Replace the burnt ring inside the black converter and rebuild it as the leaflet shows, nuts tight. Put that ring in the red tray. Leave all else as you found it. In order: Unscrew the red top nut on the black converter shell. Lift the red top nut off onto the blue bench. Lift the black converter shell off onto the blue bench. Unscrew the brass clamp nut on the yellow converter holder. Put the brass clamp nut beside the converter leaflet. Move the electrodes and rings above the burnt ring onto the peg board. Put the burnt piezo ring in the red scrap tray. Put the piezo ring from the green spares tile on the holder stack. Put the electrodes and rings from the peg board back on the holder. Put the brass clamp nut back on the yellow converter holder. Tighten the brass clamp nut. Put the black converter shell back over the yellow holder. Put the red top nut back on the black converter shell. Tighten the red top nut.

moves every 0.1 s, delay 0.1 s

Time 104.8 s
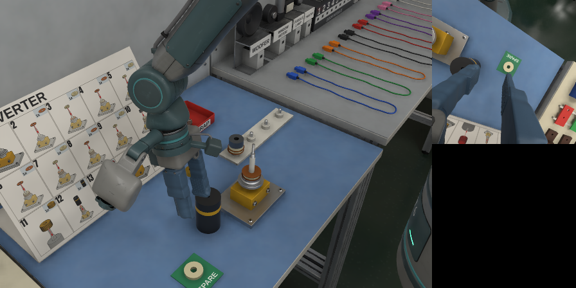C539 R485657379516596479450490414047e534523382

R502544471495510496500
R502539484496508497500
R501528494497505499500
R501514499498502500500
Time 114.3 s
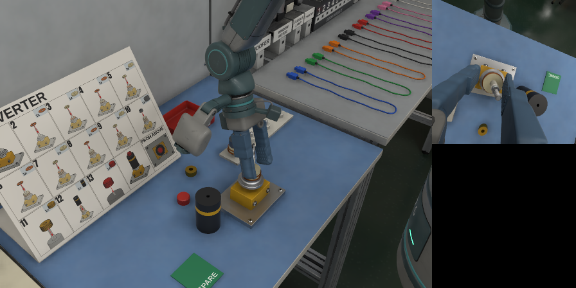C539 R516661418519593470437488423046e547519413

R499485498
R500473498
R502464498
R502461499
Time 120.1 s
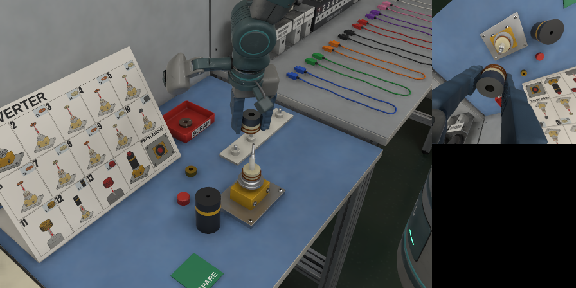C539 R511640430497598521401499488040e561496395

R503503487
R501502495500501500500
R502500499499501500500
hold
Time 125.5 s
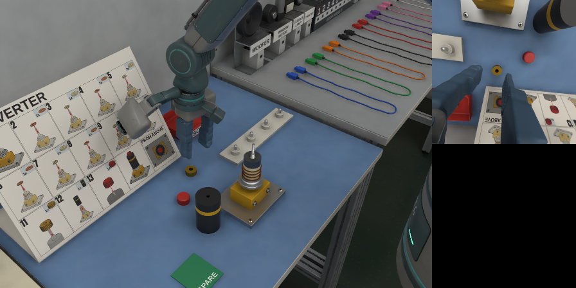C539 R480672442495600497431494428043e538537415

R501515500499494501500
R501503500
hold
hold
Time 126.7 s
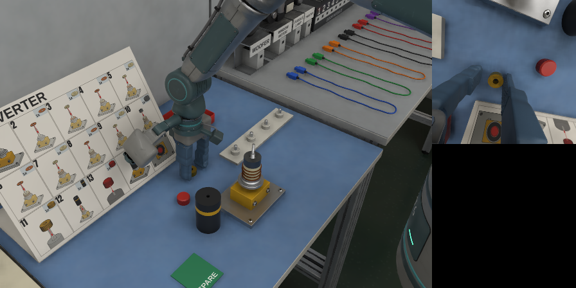C539 R480685443496600495437493423043e536546417

hold
hold
R501499499500500500474
hold
hold
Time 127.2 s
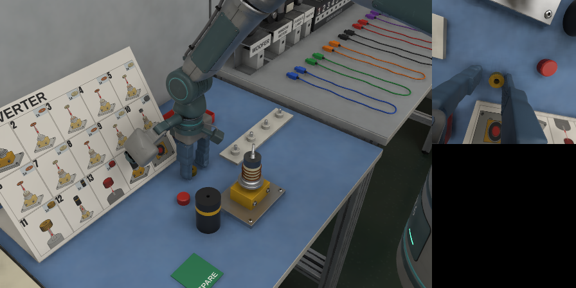C539 R480685443496600495437493423038e536546417

hold
R500498499
R500495499
R501491499
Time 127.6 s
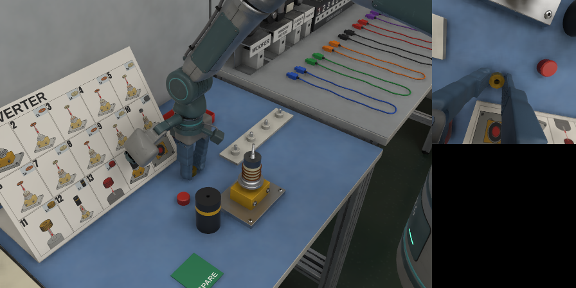C539 R480685443496600495437493423026e536545417

R501489499
R501489499
R501493499
hold
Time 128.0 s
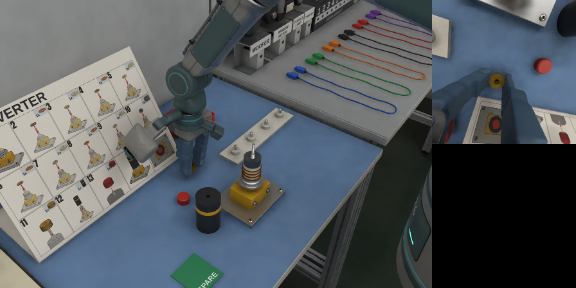C539 R480681443495600495437493423026e537542417

hold
R502490499500487500500
R504480498500472500500
R508471496500460500500
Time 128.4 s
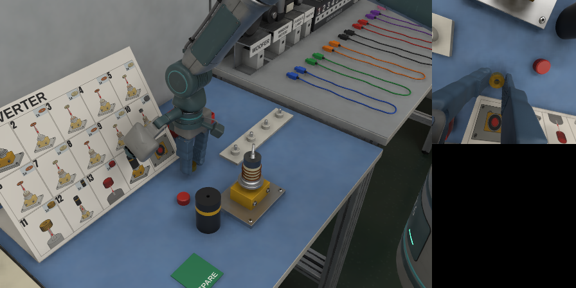C539 R481679443496600494448493415026e538539416

R513468494500452499500
R517467493500448499500
R519469491500447499500
R521471490500447499500
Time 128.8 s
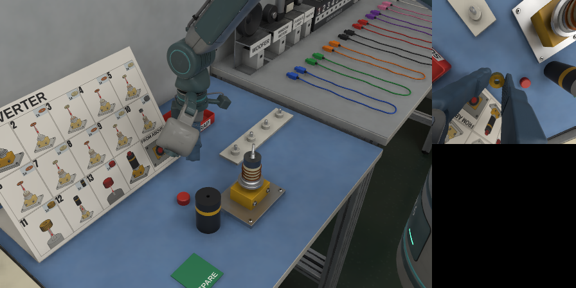C539 R486666440500600493519493402026e542527414

R523472490500447498500
R525473490500447498500
R525474490501446499500
R526475489501446499500
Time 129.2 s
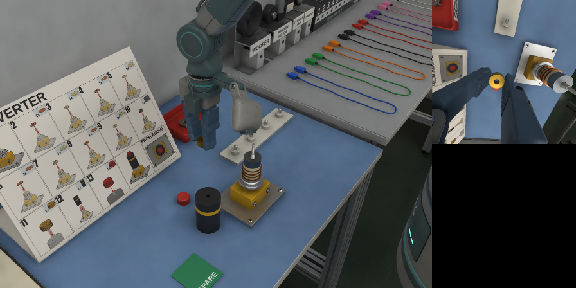C539 R496654436505600496584494446026e548514409

R527477488500447498500
R527479488500447499500
R528480488500447499500
R529482487501448499500
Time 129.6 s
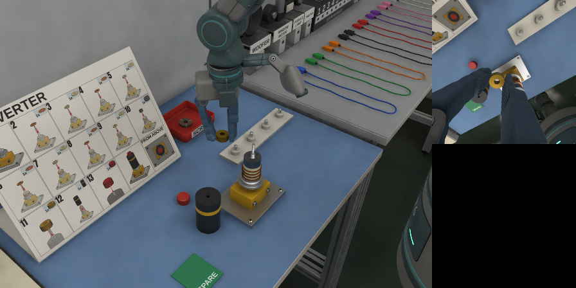C539 R507645432506600501597494524026e556503403

R528485488501451499500
R522493490500460499500
R515501493500471499500
R508503497500485500500
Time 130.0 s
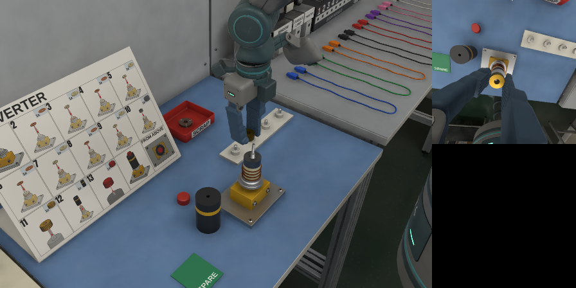C539 R518640427504600505561493579026e562496400

R503502499
R501500499500500500500
hold
hold
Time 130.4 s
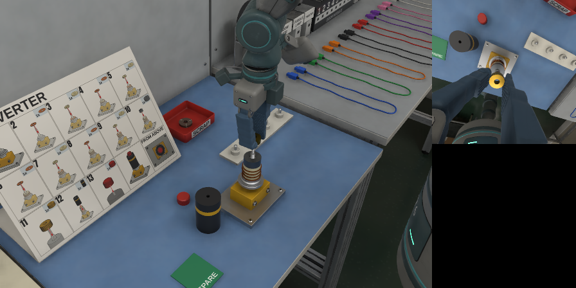C539 R519642427504600506554493584026e562496400

hold
R501500500
R501503500
R501509500
R501514499
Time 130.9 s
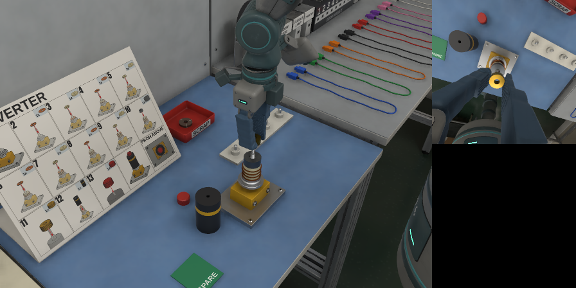C539 R519643427504600506554493584026e561498401

R501515499
R501514499
R501510500
R501506499500504501500
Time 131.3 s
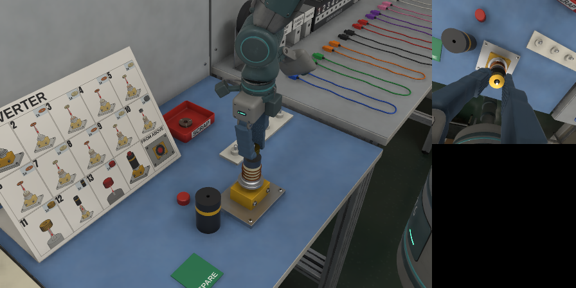C539 R519650427504600506554493584026e557502402

R503501497500524501500
R505500495500546501500
R505500493500557500500
R504500492499559500500
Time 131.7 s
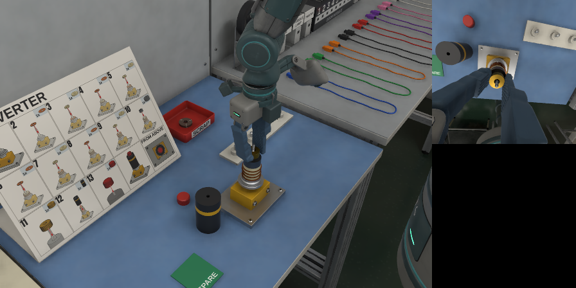C539 R520651426505600504586493550026e557502403

R502500492499558500500
R500500492499558500500
R498500492499559501500
R497500492499559501500
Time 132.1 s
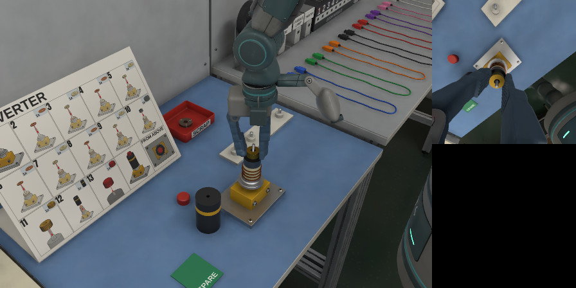C539 R520651423507600498593493465026e557502403

R495500493499558501500
R494500494499558502500
R493500496500559502500
R493500497500559501500
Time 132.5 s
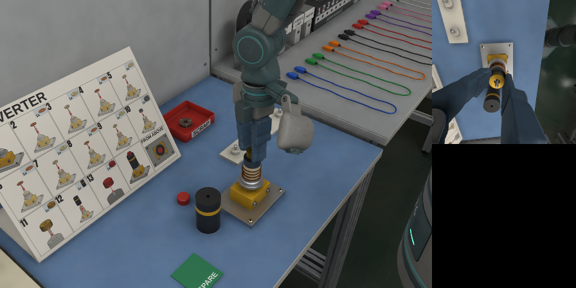C539 R519651421503600494532493406026e557502404

R493500499500559501500
R493500501500558501500
R493500502500558501500
R494500504500559502500
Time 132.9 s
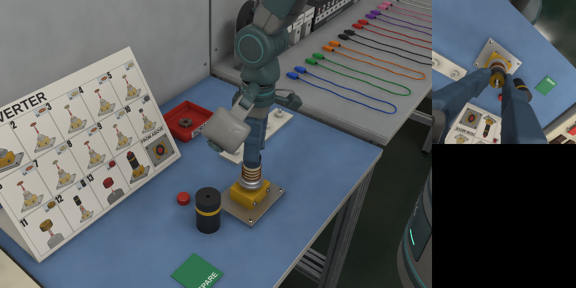C539 R516651421497600494447493415026e557502404

R495500505501559502500
R497500506501558501500
R499500506500557501500
R500500506500556501500
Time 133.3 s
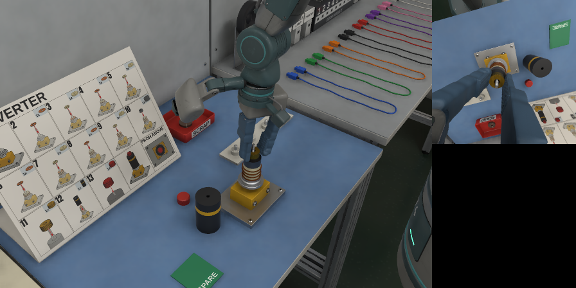C539 R514651423494600499401493487026e558502403

R502500506500556501500
R503500506501556501500
R505500505501556500500
R506500504501556500500
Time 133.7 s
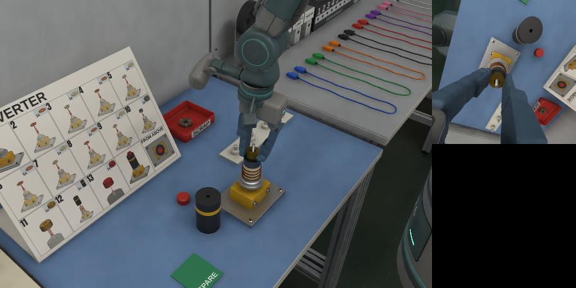C539 R514651426495600504424493565026e557502403

R507500503501557501500
R507500502501557501500
R506500501500541500500
R503500500500518500500
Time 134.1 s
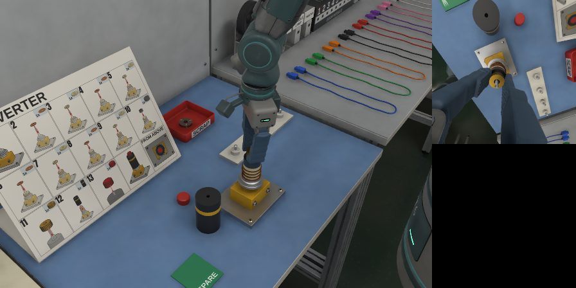C539 R517651427499600507497493600026e557502403

hold
hold
R501500500501500500516
hold
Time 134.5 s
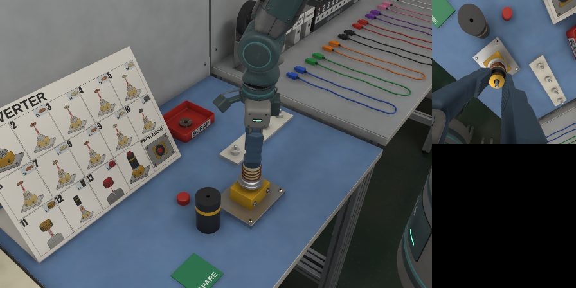C539 R517651427500600507505493600026e557502403

hold
hold
R501499499500499500500
R499498499500482500500
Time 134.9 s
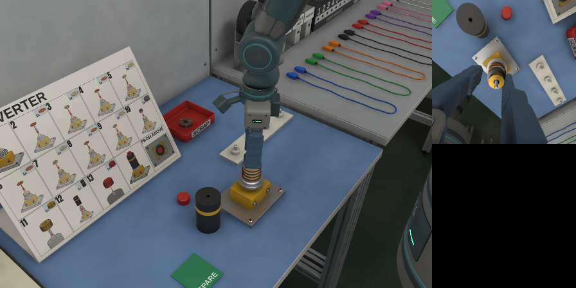C539 R517651427500600507505493600042e557502403

R496496500500458499500
R493496499500446500500
R493498496500444500500
R495499494500444500500
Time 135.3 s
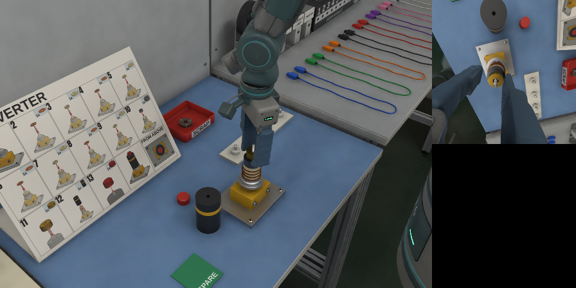C539 R515651427496600506446493584042e557502403

R496499493500444500500
R497498492500444501500
R499499491500444501500
R501499491500444500500
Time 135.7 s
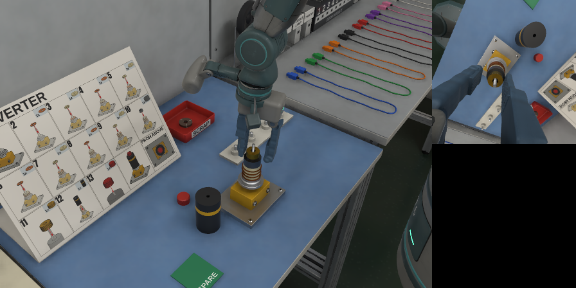C539 R513651424493600502401493515042e557502403

R503499492499443500500
R504499492499442500500
R506499493500442500500
R507499494500442500500
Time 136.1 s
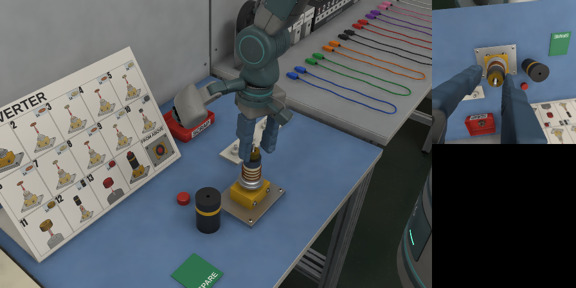C539 R514651421494600496425493435042e557502403

R508498495500441499500
R509499497500441499500
R509499499500442499500
R509499501500442499500
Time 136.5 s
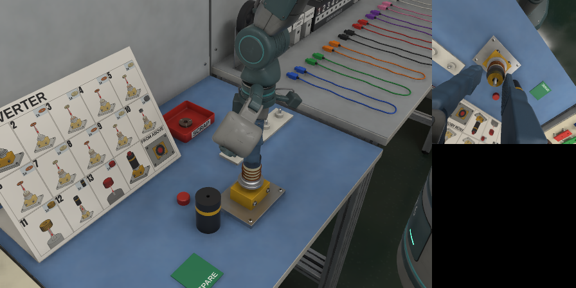C539 R517651419500600494503494400042e557502403

R508499503500442499500
R508499504500442499500
R507499506500442499500
R505499507500442499500
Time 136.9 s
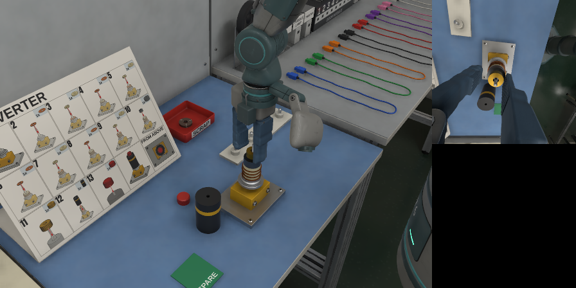C539 R520651421505600496579493440042e557502403

R503499508501442500500
R502499508501442500500
R500498507501442499500
R497498506501442499500
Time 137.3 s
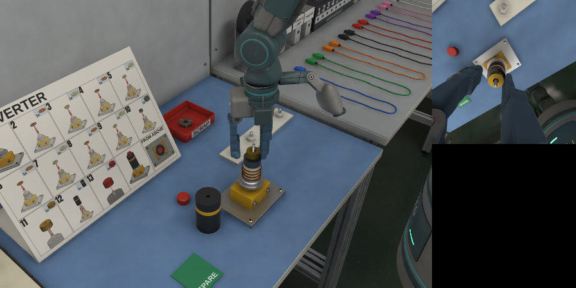C539 R521651425506600501597493523042e557502403

R495499505501442500500
R496499503501453500474
R498499501501476500500
hold
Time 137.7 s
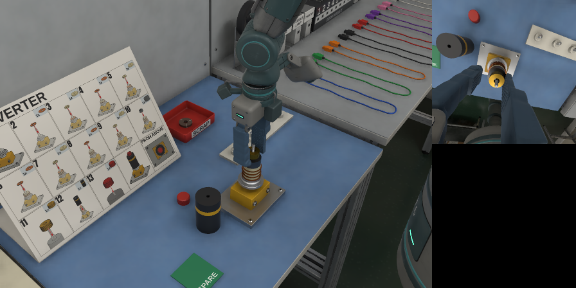C539 R519651427504600506555493583042e557502403

hold
hold
hold
R501499499499511501500
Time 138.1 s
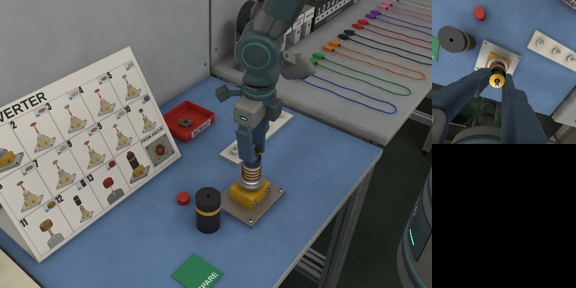C539 R519651427504600507554492584026e557502402

R503499497499535501500
R504499494500553501500
R504499493500558500500
R502499493499558500500
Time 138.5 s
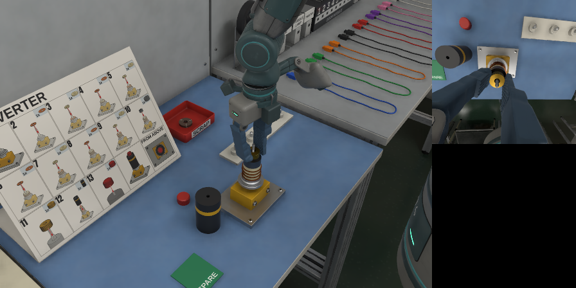C539 R520651425506600504590493543026e557502402

R501499492499559501500
R499499492499559501500
R498499493499559501500
R496499493499558501500
